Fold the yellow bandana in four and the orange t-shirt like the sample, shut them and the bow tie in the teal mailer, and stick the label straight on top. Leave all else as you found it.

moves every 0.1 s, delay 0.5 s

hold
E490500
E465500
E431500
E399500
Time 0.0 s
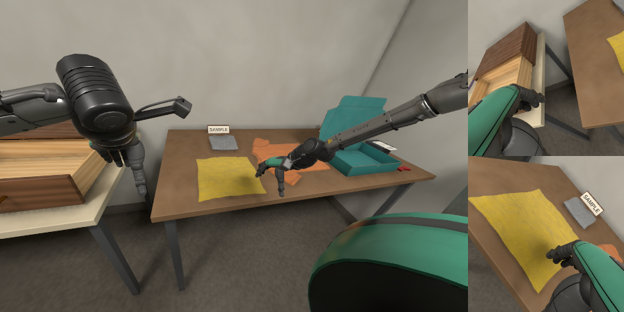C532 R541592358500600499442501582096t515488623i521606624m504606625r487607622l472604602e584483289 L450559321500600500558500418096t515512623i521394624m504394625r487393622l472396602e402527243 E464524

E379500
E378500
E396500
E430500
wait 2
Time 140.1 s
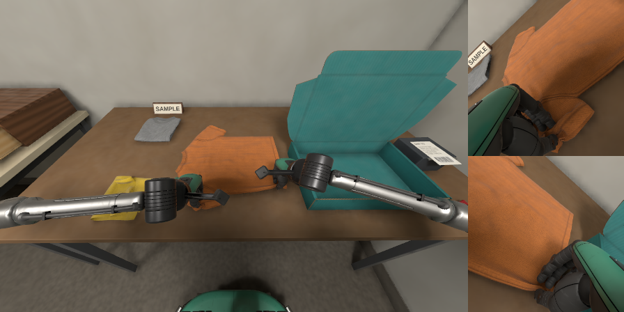C545 R535608327499600501501499600006t515536625i521557626m504557625r487555622l472555609e612557262 L471607312500600500499500400007t515466625i521446626m504442625r488445622l472443610e387552270 E500535

Rt500507498i499496499m500498499 L499503500m500506500
Rt500512496i499493498m500497498 Lt501491498m500501499
R500503500t501517495i499492497m500497498 Lt501486496i499505498m500501498
Lt501483495i499507497m500501498
L499502500
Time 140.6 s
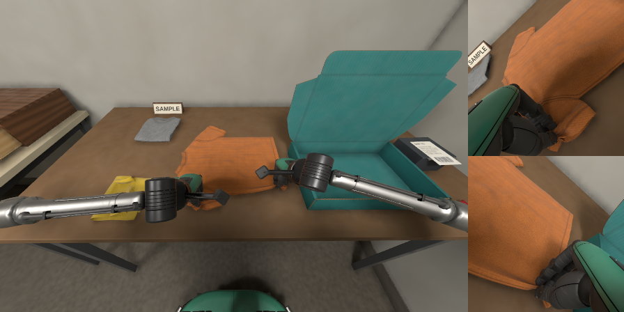C545 R535607327499600501501499600000t515539626i522553626m504552626r487548622l472549610e612557262 L472607312500600500499500400000t515464626i522450626m504448626r488452622l473451610e387552270 E500535

R501503500 Li499508497
hold
L500503500
hold
hold
hold
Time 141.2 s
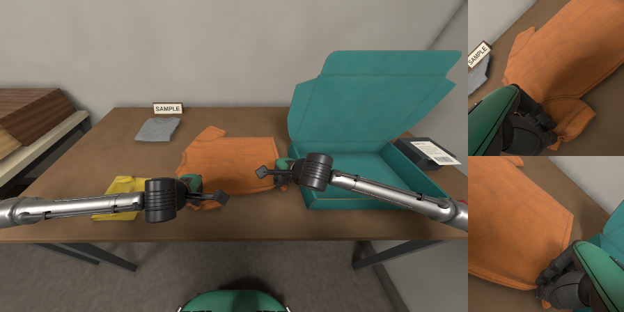C545 R535607327500600501501499600000t515539626i521552626m504551626r487547622l472549609e612557262 L471607312500600500499500400000t515462625i522449626m504449625r488453622l473451610e387552270 E500535

hold
hold
Rt501519494i499489496m501495498 Lt502482494i499510496
Rt503528488i498484493m501493496 Lt503473489i498515494m501506497
Rt504536483i498480491m501491495 Lt504465484i497519492m501508496
hold
Li496519491
Lt504466483m501509495
Rt504535483
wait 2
R500502500 L499500501
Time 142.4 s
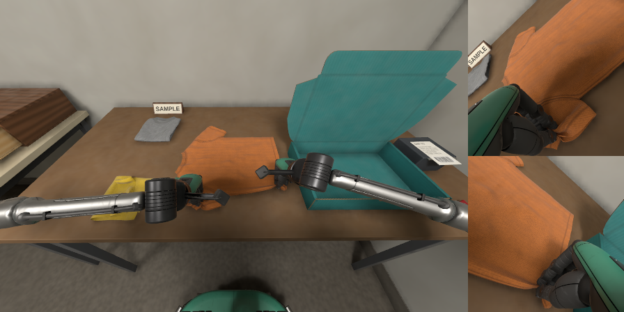C545 R535607327500600501501499600000t514540626i520553626m504551626r487547622l472549609e612557262 L472607312500600500499500400000t515461625i523449626m504449625r488453622l473451610e387552270 E500535

R500500500499500499500 L499497501499500500500
R499498500498500499500 L499494501
R499497500498500500500 L500492501499500500500
R500495501498500500500 L500491501498500500500
R500494501498500500500 L500490502
R500493501498500500500 L500490503498500500500
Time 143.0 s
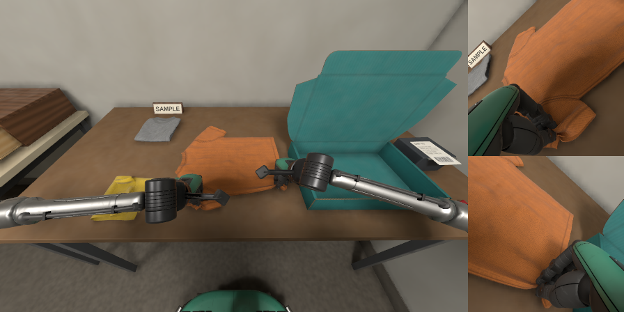C545 R535607327500600501501499600000t515540625i521553626m504551626r487547622l472549609e612557262 L471607312500600500499500400000t515460625i522449626m505449625r488453622l473451610e387552270 E500535

R499494501498500500500 L500490503
R499494501498500500500 L500489503498500501500
R499495501497500500500 L500489504497500501500
R500494502496500500500 L500489506497500500500
R501494503496500500500 L500489508496500500500
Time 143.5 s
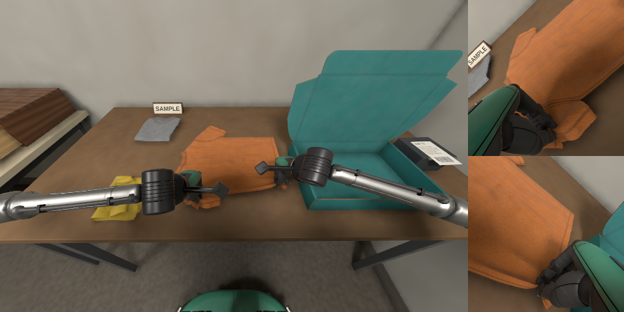C545 R535606327500600498501502600000t515541625i521553626m504551626r487547622l472549609e611557263 L471603312500600497499497400000t515460625i522449626m505449625r488453622l473451610e387550271 E500535

R501494504496500500500 L499488509496500500500
R500495504495500500500 L500487511495500500500
R500495505495500500500 L500488512495500500500
R500496506495500500500 L500488513495500500500
R501496506495500500500 L499491514495500500500
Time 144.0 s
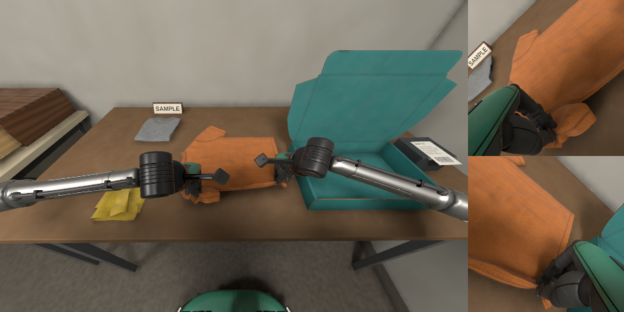C545 R535603327500600493501507600000t515541625i521553626m504551626r487547622l472549609e610556265 L471598314499600493499493400000t515460625i522449626m505449625r488453622l473451610e387548272 E500535

R500496505495500500500 L500493515495500500500
R500497505495500500500 L500496515495500500500
R500499505495500500500 L500497515496500500500
R500500505495500500500 L499499515496500500500e506496507
R501499506495500500500 L499500516495500500500
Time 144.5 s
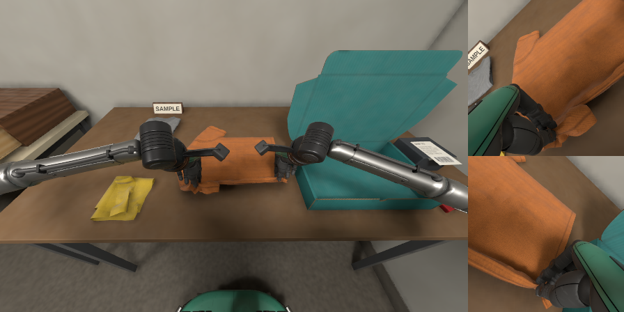C545 R535600329500599485501515599000t515541625i521553626m504551626r487547622l472549609e608555268 L471592319499599485499485401000t515460625i522449626m505449625r488453622l473451610e389546276 E500535

R501499506495500500500 L499500517495500500500
R500499506496500500500 L500500517495500500500
R500500505496500500500 L500500517496500500500
R500499505495500500500 L500500517496500500500
R500499505495500500500 L499500517496499500500
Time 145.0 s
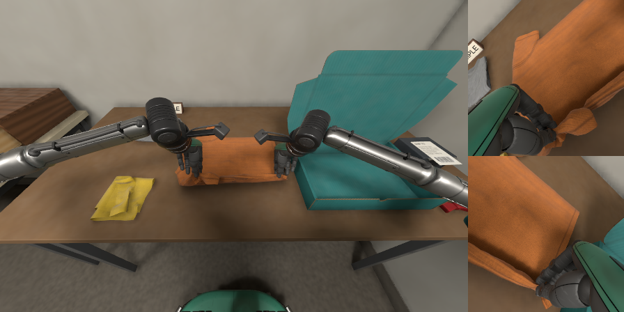C545 R535599332500597476501524597000t515541625i521553626m504551626r487547622l472549609e606555271 L471590327499597476499476403000t515460625i522448626m505449625r488453622l473451610e393544279 E500535

R500500505495500500500 L499500516495499500500
R500500505496501500500 L500500514496500500500
R500500505496500500500 L500501513496500500500
R501500505496500500500 L500502513496500500500
R500501505496500500500 L500504512496500500500
